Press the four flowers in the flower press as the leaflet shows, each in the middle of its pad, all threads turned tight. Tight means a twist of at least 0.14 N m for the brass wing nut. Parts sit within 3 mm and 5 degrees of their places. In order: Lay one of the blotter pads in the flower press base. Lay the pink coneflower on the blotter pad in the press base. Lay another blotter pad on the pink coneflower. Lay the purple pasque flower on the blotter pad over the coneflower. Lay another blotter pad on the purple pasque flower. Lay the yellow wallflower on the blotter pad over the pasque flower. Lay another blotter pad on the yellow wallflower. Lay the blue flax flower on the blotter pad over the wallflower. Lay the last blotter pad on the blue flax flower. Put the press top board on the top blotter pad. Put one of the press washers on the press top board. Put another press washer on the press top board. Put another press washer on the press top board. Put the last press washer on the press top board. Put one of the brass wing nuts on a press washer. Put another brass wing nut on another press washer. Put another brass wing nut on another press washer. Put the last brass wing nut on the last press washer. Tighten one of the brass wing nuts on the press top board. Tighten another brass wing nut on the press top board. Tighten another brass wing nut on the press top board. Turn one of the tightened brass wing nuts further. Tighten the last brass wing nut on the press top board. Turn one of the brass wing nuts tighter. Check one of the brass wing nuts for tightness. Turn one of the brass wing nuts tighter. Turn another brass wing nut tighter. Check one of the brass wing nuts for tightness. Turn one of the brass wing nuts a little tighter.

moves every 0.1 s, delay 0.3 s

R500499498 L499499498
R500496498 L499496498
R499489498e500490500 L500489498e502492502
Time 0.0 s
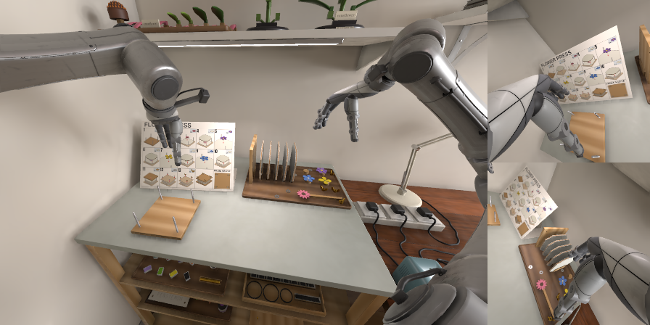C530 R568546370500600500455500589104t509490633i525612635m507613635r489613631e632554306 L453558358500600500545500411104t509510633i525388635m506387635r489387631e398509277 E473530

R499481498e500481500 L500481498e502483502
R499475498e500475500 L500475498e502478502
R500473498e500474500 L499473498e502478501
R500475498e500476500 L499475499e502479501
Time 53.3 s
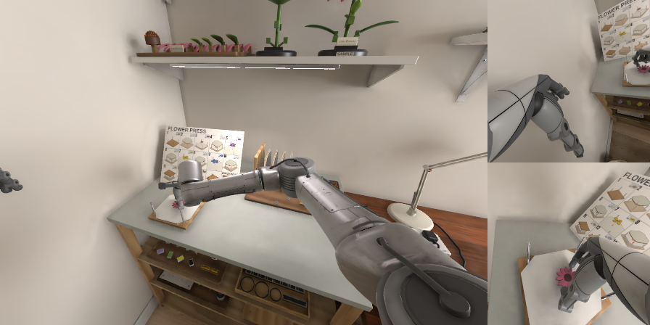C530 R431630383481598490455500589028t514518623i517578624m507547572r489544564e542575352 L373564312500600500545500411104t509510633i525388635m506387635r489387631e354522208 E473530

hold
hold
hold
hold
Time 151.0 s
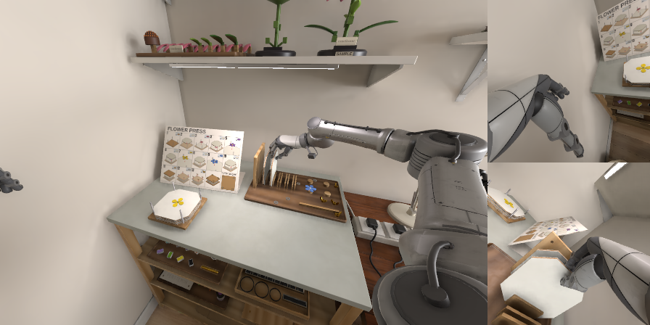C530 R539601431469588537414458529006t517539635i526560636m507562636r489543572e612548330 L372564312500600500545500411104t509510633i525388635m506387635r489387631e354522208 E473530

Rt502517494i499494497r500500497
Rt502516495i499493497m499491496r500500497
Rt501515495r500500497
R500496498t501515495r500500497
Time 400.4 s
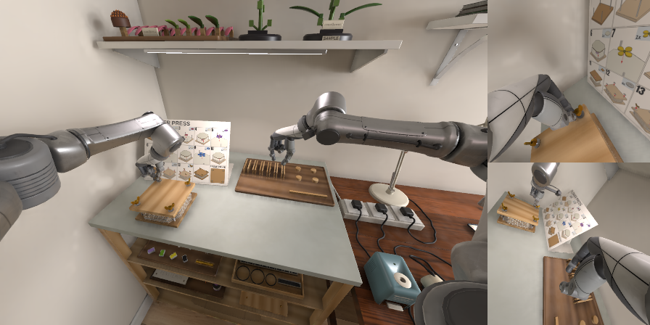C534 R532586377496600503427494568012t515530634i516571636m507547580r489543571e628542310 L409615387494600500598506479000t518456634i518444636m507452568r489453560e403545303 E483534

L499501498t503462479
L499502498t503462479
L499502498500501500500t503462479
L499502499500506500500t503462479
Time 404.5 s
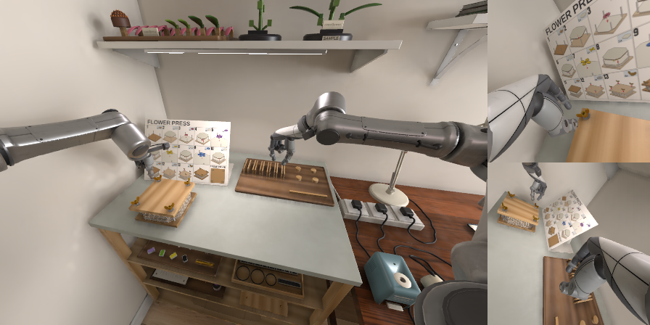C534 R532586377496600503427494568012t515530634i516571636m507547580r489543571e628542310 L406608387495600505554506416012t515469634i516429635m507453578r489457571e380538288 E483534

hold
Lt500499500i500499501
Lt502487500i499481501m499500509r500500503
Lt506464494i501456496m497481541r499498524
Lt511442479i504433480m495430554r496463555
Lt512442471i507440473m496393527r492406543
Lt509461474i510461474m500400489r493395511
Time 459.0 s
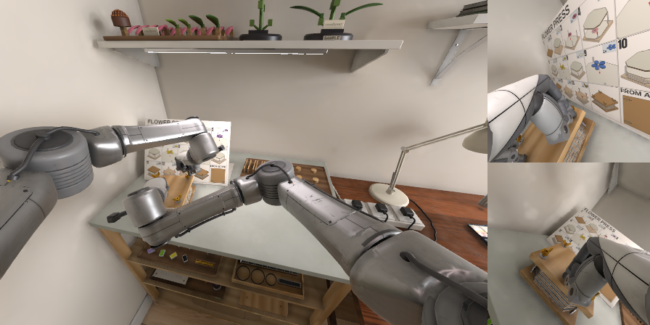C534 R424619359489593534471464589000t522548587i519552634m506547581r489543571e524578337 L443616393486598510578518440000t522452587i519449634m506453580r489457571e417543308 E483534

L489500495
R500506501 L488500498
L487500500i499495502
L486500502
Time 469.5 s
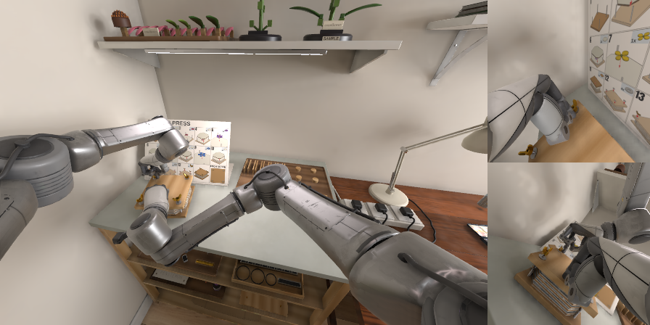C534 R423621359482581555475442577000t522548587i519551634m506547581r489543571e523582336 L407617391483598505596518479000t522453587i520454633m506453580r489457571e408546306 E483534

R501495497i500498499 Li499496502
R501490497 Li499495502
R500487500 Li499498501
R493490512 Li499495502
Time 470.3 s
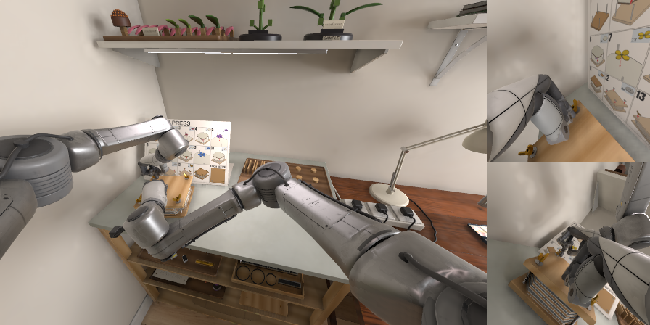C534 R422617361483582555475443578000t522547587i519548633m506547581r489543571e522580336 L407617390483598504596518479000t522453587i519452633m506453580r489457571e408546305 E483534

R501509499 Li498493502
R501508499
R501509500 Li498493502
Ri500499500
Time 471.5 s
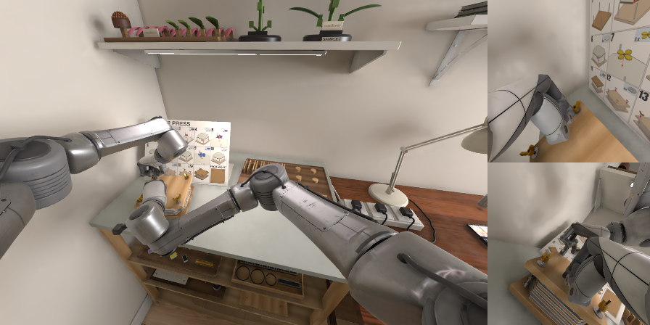C534 R419621365482581555475442577000t523548587i519552635m506547581r489543571e520581336 L406617390482598504596518479000t522453587i519449634m506453580r489457571e407547305 E483534

L494500510
L499500512
L503500512i499498500
Ri500498499 L506500511i499499500
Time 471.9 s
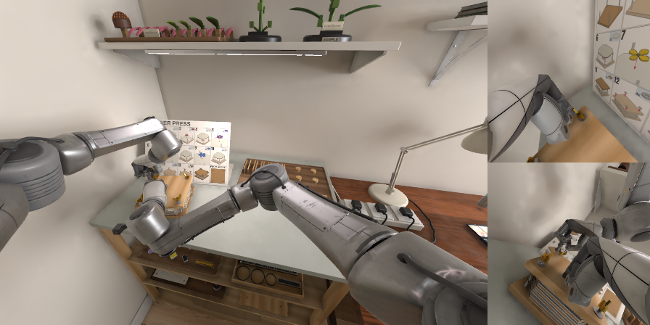C534 R419621365482581556475442577000t523548587i518552635m506547581r489543571e521581336 L401617391483598504596518479000t522452587i518446635m506453580r489457571e405547305 E483534

L509500509
L512499506
Ri500501500 L513499503i499499500
L513499499
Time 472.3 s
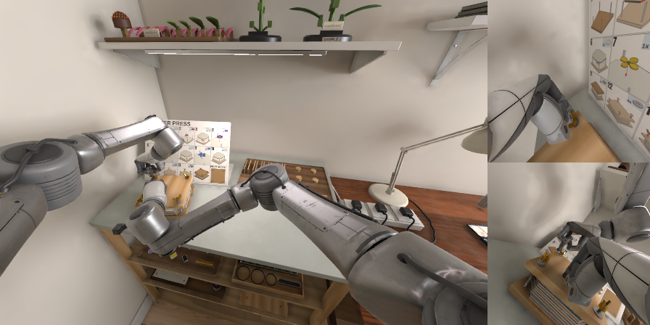C534 R419621365482581556475442577000t523548587i519552634m506547581r489543571e521581336 L402617396483598504596518479000t522452587i518446635m506453580r489457571e410549307 E483534

L511500496i500501500
L509500492
L507500489i500502499
L502500486i500504499
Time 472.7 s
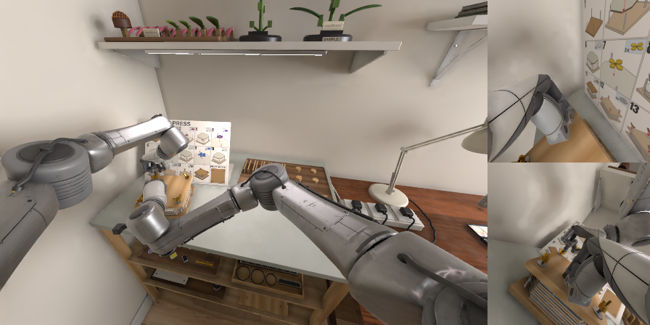C534 R419621365482581555475442577000t522548587i519551634m506547581r489543571e521581336 L406617396482598504596518479000t522452587i518445635m506453580r489457571e414549308 E483534

L497500484i500502499
L493500486i500503499
Ri499502501 L492500489i500503499
L493500493i500501500
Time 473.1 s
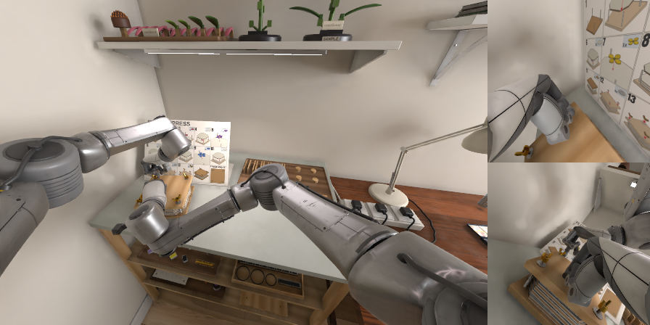C534 R419621365482581555475442577000t522548587i519551634m506547581r489543571e520581335 L408617392482598505596518479000t522452587i518447635m506453580r489457571e411548307 E483534

hold
Li499496501
Ri500500499 Li499495502
Li499496501
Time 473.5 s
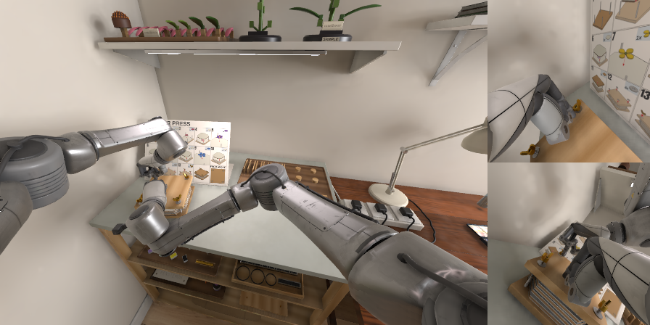C534 R419621365482581555475442577000t523548587i518552635m506547581r489543571e521581336 L406617389483598504596518479000t522453587i519453633m506453580r489457571e406546305 E483534

L499500499
L493500499i499496501
L488500499
L486500501
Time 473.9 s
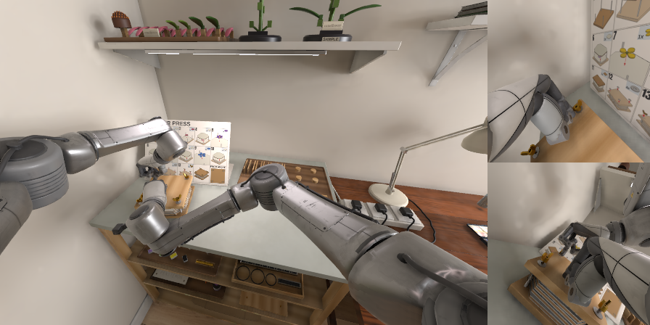C534 R419621365482581555475442577000t523548587i519552634m506547581r489543571e521581336 L406617389482598504596518479000t522453587i519451633m506453580r489457571e406546305 E483534

L488500504
Ri500501500 L492500507i499494502
Ri500502500 L497500509i498494502
L501500511i498493502
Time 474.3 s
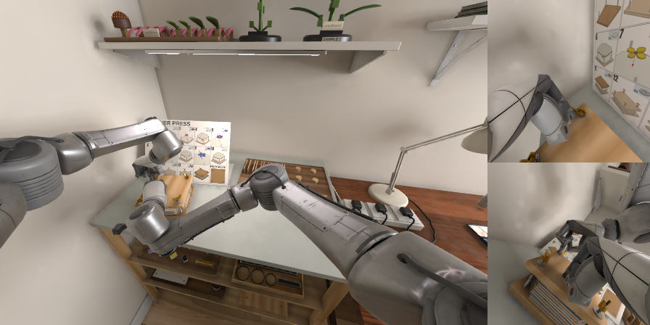C534 R419621365482581555475442577000t523548587i519552634m506547581r489543571e521581336 L402617389483598504596518479000t522453587i519452633m506453580r489457571e404546304 E483534

Ri499503500 L504500512i498493502
L507500510
Ri499504501 L510500508
L512500505
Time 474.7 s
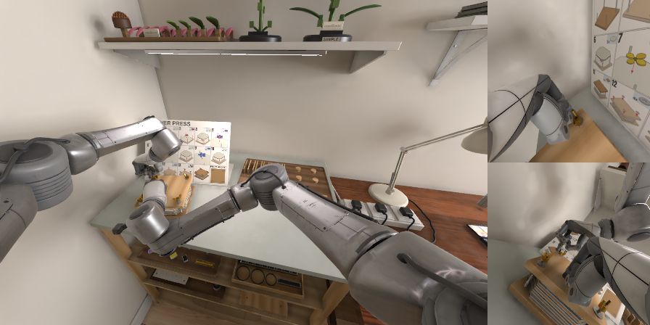C534 R419621365482581556475442577000t523548587i519552634m506547581r489543571e521581336 L400617393483598504596518479000t522453587i518447635m506453580r489457571e407548306 E483534

L513500502
Ri499504501 L513500499i500501500
Ri499506501 L511500495
L508500492
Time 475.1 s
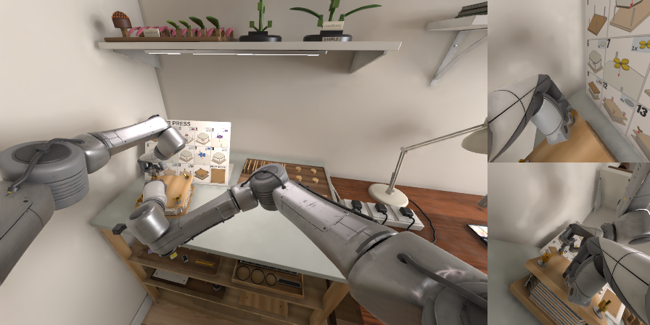C534 R419621365482581555475442577000t523548587i518553635m506547581r489543571e521581336 L404617396483598504596518479000t522452587i518442636m506453580r489457571e413549308 E483534

L505500488i501507498
L502500485i500511497
Ri499507502 L498500483i500514496
Ri498509502 L494501483i500518495
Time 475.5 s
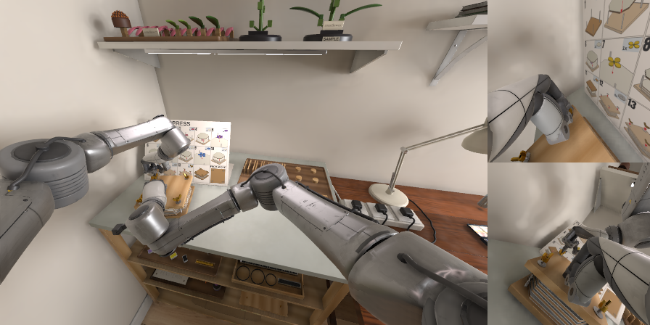C534 R419621365482581555475442577000t523548587i518553635m506547581r489543571e521581335 L408617395482598505596518479000t522452587i518435638m506453580r489457571e413548307 E483534

L492500485i501519495
Ri499506501 L490500489i501518495
L488501493i502513496
Ri499506501 L492501497
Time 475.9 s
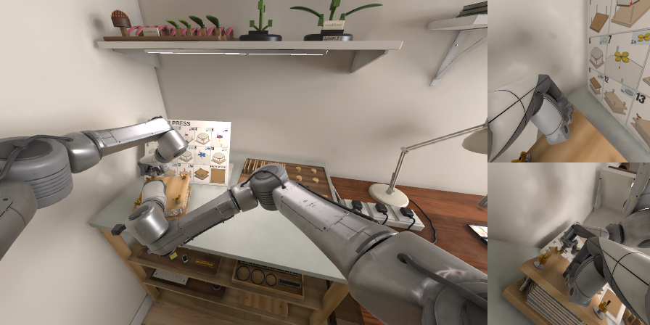C534 R419621364482581555475442577000t523548587i518554635m506547581r489543571e521581335 L406617391482598505596518478000t522452587i518440637m506453580r489457571e408546305 E483534

hold
hold
Li499498501
L501500499i499497501
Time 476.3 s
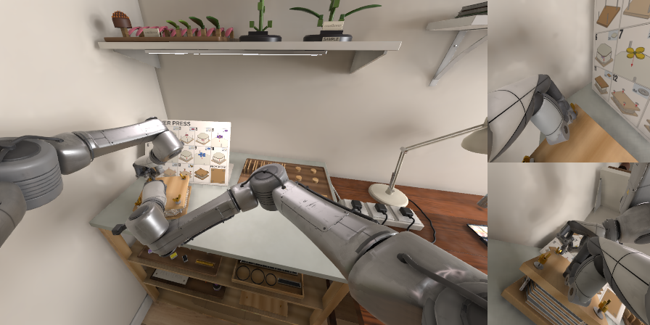C534 R419621365482581555475442577000t523548587i518554635m506547581r489543571e521581336 L403617389483598505596518479000t522453587i520457631m506453580r489457571e404546304 E483534

L505500498
L508499498i499498501
L507499500i499498501
R502506502 L504497502
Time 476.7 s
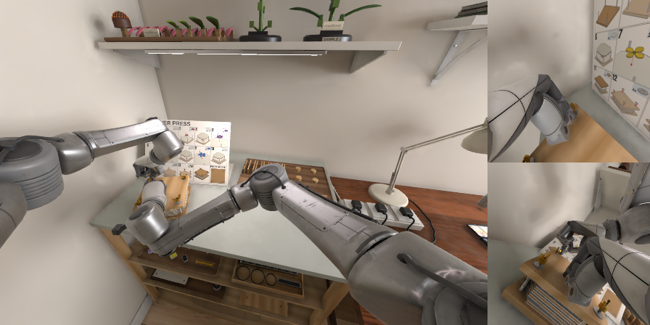C534 R419621365482581555475442577000t523548587i518554635m506547581r489543571e521581336 L403617389483598504596518479000t522454587i520455632m506453580r489457571e405546304 E483534

R502498502 L500493502i500498501
R502488502 L498489501i499497501
R501480501e501488504 L495488499
R501474499i500501500e500486504 L493487497
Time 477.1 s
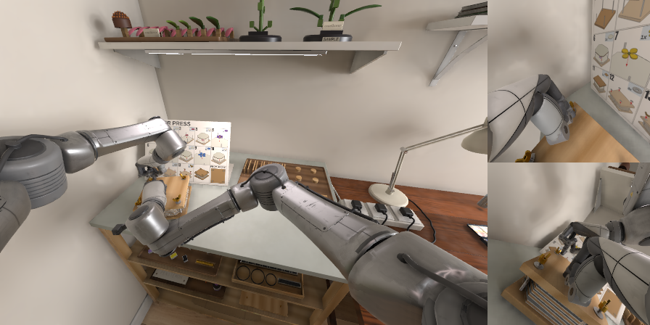C534 R419621365482581555475442577000t523548587i518554635m506547581r489543571e521581336 L405616389483598504596518479000t522453587i519452633m506453580r489457571e406546305 E483534

R501476498i500498499e500488503 L492489496
R501481498i500498499e500491502 L493492497
R501490499i500501500e500495501 L497496498
R501496500i500502501e499499500 L499498499
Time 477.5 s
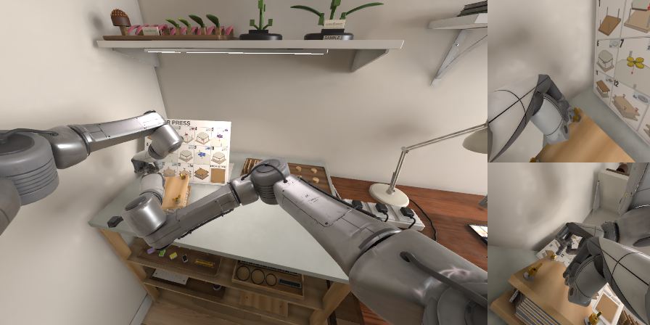C534 R420612365483582555475442578000t523548587i518553635m506547581r489543571e521577336 L403612389483598504596518479000t522453587i519449634m506453580r489457571e405543303 E483534

Ri500502501
hold
L501498498
L501494498500502500500
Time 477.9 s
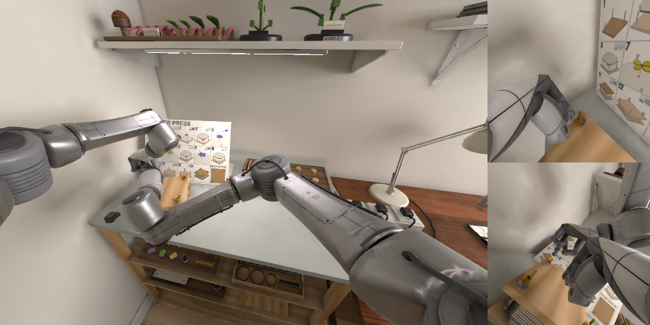C534 R420609365483582555475442578000t522548587i519550634m506547581r489543571e521574337 L401610388483598504596518479000t522453587i519449634m506453580r489457571e403541302 E483534

L501489499500505500500
L501479499500510500500
L501469498500514500500
L501462498501517500500
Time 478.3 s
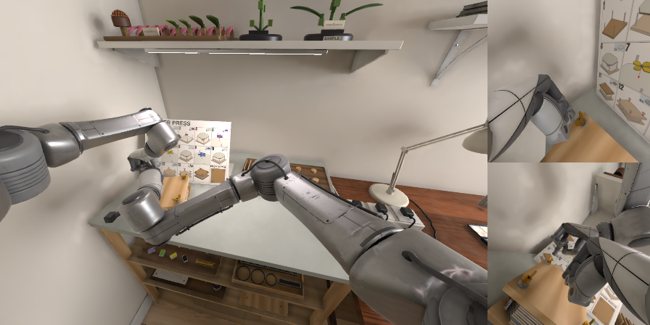C534 R420609365483582555475442578000t523548587i519552635m506547581r489543571e521574337 L401609388483598504596518477000t522453587i519449634m506453580r489457571e402541302 E483534

L501459498500519500500
L501458498500520500500e479482482
L500457499500521500500
L500458499500520500500
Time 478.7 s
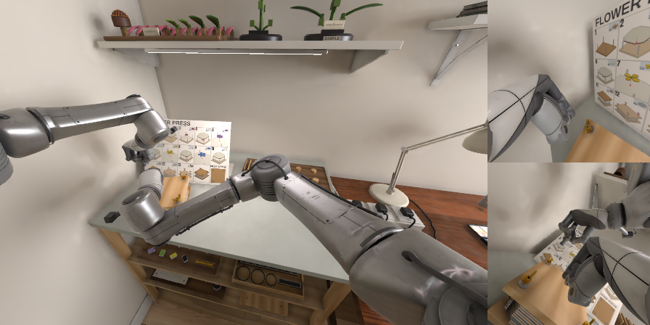C534 R420609365483582555475442578000t523548587i519552635m506547581r489543571e521574337 L401596388484598508589518458000t522453587i519449634m506453580r489457571e396533297 E483534

L501458498500520500500
L501459498500520499500
L500462498500520499500
L500470499500520500500
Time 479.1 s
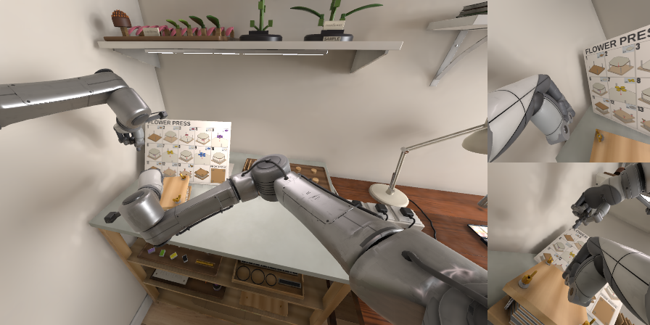C534 R420609365483582555475442578000t523548587i519552635m506547581r489543571e522574337 L401579388486598512572518433000t522453587i519449634m506453580r489457571e387524288 E483534

L501483499501520500500
L501500499501519499500
L501512499500516499500
L500516499500512500500
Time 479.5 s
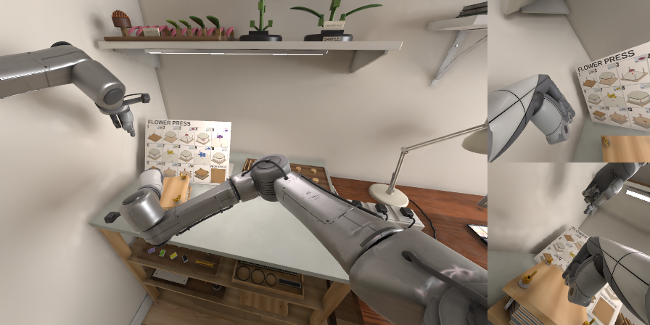C534 R420609365483582555475442578000t523548587i519552635m506547581r489543571e522574337 L401565388490598515550518415000t522453587i519449634m506453580r489457571e380520281 E483534

L501512499500508500500
L502506499
hold
hold
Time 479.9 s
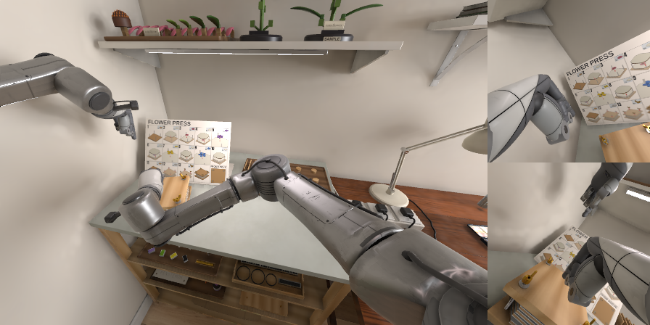C534 R420609365483582555475442578000t523548587i519552635m506547581r489543571e522574337 L401569388494598517530518407000t522453587i519449634m506453580r489457571e375524277 E483534

hold
R502499499500498500500
R502498499500495500500
R504497500499491499500
R505496502498488498500
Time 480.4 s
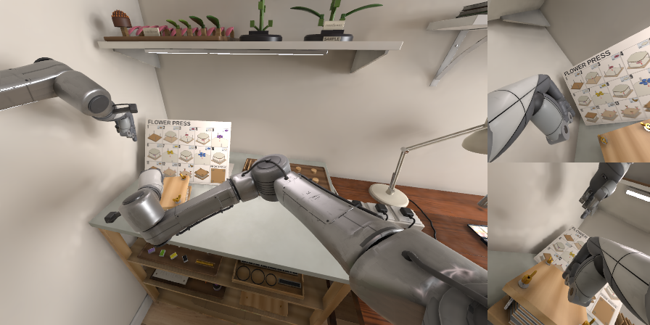C534 R420609365483582555475442578000t523548587i519552635m506547581r489543571e522574337 L401571388495598517529518406000t522453587i519449634m506453580r489457571e373525276 E483534

R506496503497484497500e525488510
R506497504497482496500e528485510
R506497506497481497500e529486509
R505496506497480497500e530485508
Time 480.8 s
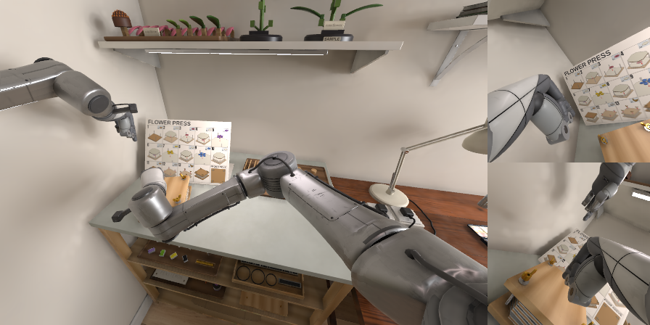C534 R421609365478583552465444575000t523548587i519552635m506547581r489543571e528573339 L401571388495598517529518406000t522453587i519449634m506453580r489457571e374525276 E483534

R506497507497480497500e527487506
R506497507497480497500e523486505
R506498507497481497500e522488503
R505499508497481497500e518487502
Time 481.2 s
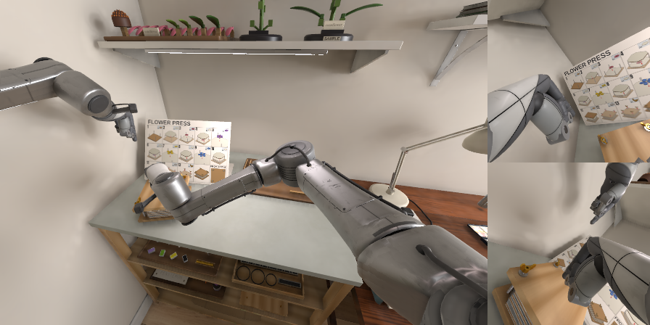C534 R422608367470586541443449565000t523548587i519552635m506547581r489543571e539566343 L401570388495598517529518406000t522453587i519449634m506453580r489457571e373525276 E483534

R505498508498480498500e514485502
R505499508497480498500
R505499508497481497500
R504498508497481497500
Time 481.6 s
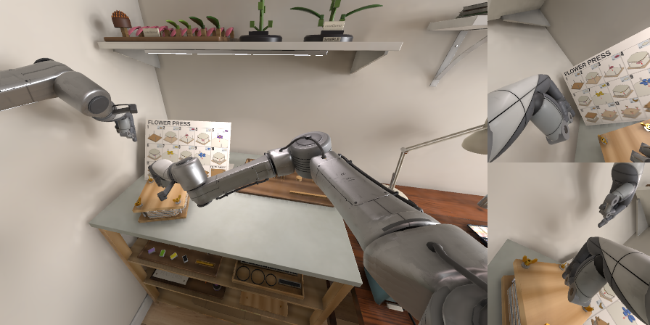C534 R423608370465589529425455548000t523548587i519552635m506547581r489543571e548561345 L401571388495598517529518406000t522453587i519449634m506453580r489457571e373526276 E483534

R503500507498481498500
R503499507498482498500
R504500506498484498500
R504499505498485498500
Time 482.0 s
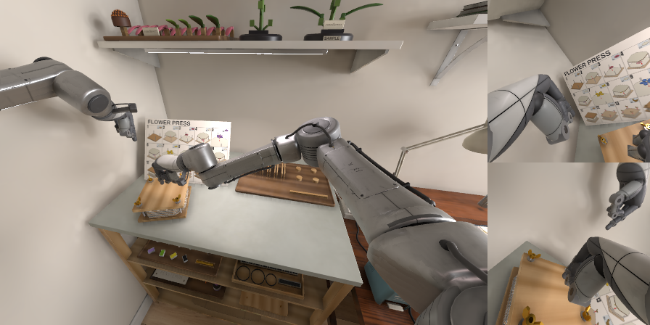C534 R424608372462591515412460526000t523548587i519552635m506547581r489543571e550550345 L401570388495598517529518406000t522453587i519449634m506453580r489457571e373525276 E483534

R503500504498488498500
R502499503499491498500
R502500501499494499500
R502500499499496499500
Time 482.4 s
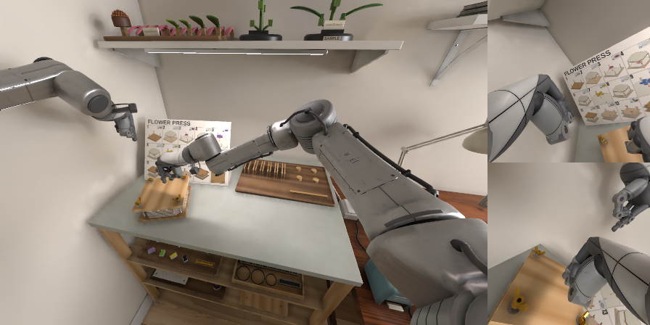C534 R426609375463593504407462505000t523548587i519552635m506547581r489543571e544541344 L401570388495598517529518406000t522453587i519449634m506453580r489457571e373525276 E483534

R501499499500498500500
hold
hold
hold
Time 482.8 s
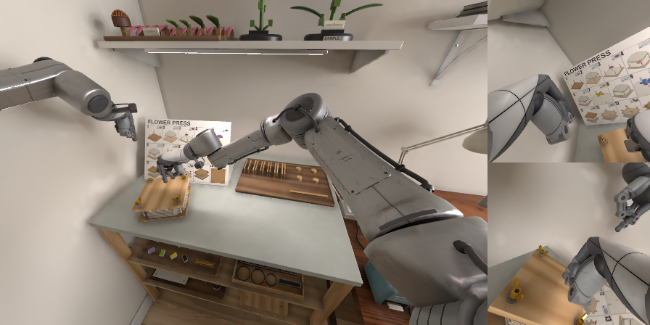C534 R426609376464593498407464496000t523548587i519552635m506547581r489543571e539538343 L401570388495598517529518406000t522453587i519449634m506453580r489457571e373525276 E483534

hold
L502503495500499500500
L503509490500497500500
L503517483500495500500
L504525476500493500500
L505533470500490500500
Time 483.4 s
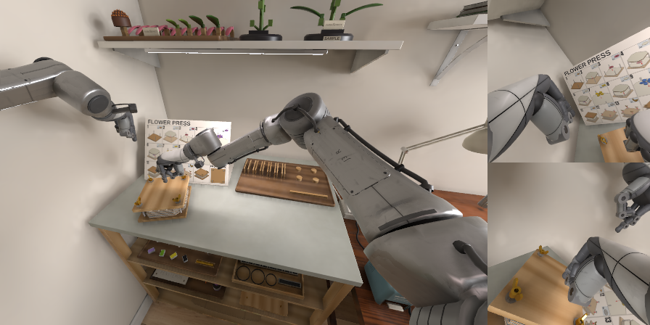C534 R426609376464593498407464495000t523548587i519552635m506547581r489543571e539538343 L401571388495598517530518406000t522453587i519449634m506453580r489457571e373525276 E483534

L506537466500488501500
L506540465500487501500
L506540466499486500500
L505538467499486500500
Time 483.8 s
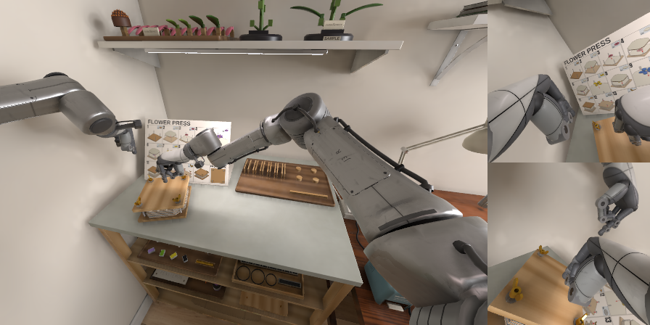C534 R426609376464593498407464495000t523548587i519552635m506547581r489543571e539538343 L402581379493598517539519410000t522453587i519449634m506453580r489457571e370526272 E483534

L505535469499487500500
L505529474498489500500
L504522480498491500500
R502499499 L503515486499494500500
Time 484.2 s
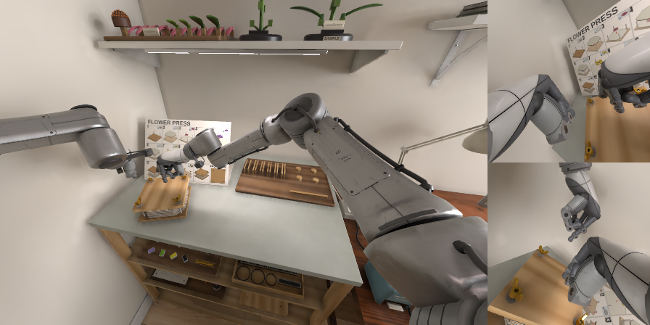C534 R426609376464593498407464495000t523548587i519552635m506547581r489543571e539538343 L404598365490598516556519419000t522453587i519449634m506453580r489457571e368530271 E483534

L503508492499497500500
L502503496
hold
hold
